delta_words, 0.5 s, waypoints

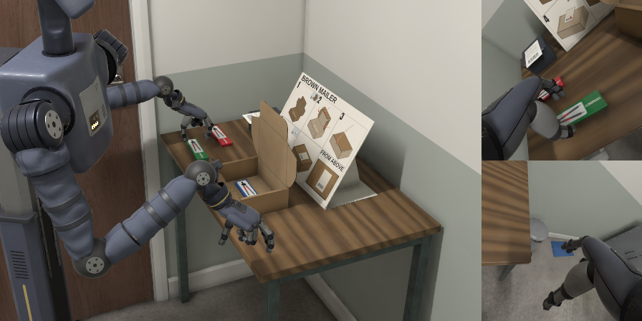R 9 1011 1363, 0 100 0, 99 0 -17, 96, tips 15 -12 123, 24 105 124, 6 106 125, -10 40 66, -21 39 59. L -156 1082 2071, 0 100 0, -94 0 -34, 59, tips 15 -10 124, 24 -84 126, 6 -84 126, -10 -40 66, -21 -39 60. Base. Camera 1140, 0 49 87, 100 0 0

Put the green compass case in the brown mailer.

R right 0t500500500i499500500m500500500r500500500l501500500 L down 42 tipaway 0 close 21t501486499i500510499m500511499r500499499l500500499 B500500500
